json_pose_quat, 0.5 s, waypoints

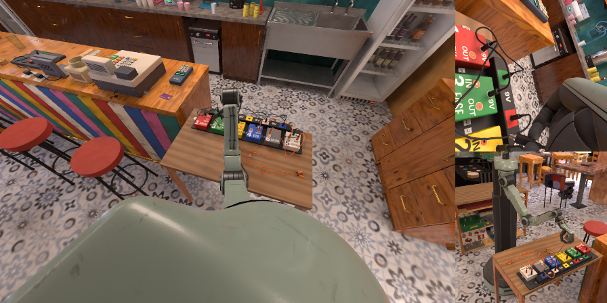R 636 411 165, 35 -22 -91, 55 84 1, 0, tips 22 43 128, 25 68 131, 8 54 76, -14 51 68. Base. Head 38 57. Camera 86 43 772, 44 34 -83, 61 -79 0
{"arm": {"position": [0.636, 0.411, 0.165], "rotation": [0.204, 0.279, 0.937, -0.058], "gripper": 0.000, "thumb": [0.022, 0.043, 0.128], "index": [0.025, 0.068, 0.131], "middle": [0.008, 0.054, 0.076], "ring": [-0.014, 0.051, 0.068]}, "base": [0.000, 0.000, 0.000], "head": [0.655, 0.988]}

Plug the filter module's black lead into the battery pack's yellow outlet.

{"arm": {"position": [0.745, 0.384, 0.158], "rotation": [0.462, 0.246, 0.842, -0.129], "thumb": [0.023, 0.050, 0.125], "index": [0.026, 0.062, 0.128]}, "head": [0.653, 0.988]}
